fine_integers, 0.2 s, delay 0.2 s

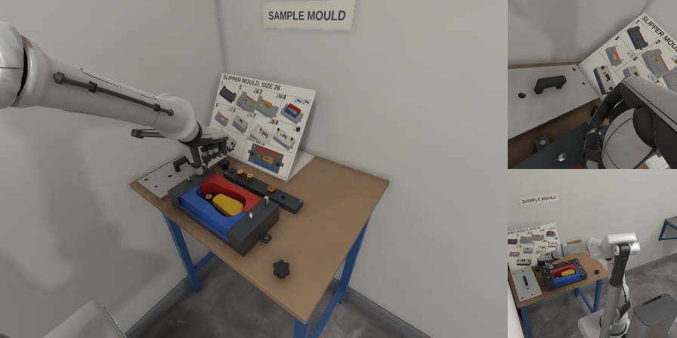R 594 250 71, 5 3 -100, 86 50 5, 0, tips 24 51 153, 26 77 156, 10 64 89, -14 61 79, -31 59 72. Base. Camera 226 -292 525, 60 54 -59, 64 -77 -6
59386,24991,7064,15558,26947,716,0,2409,5061,15328,2619,7732,15621,954,6394,8897,-1425,6056,7918,-3117,5918,7175,0,0,0

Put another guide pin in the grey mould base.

59270,24979,5840,15558,26956,671,42,2716,6448,14817,2923,6325,14801,955,6403,8899,-1480,6029,7953,-3030,5848,7266,-2,-1,0
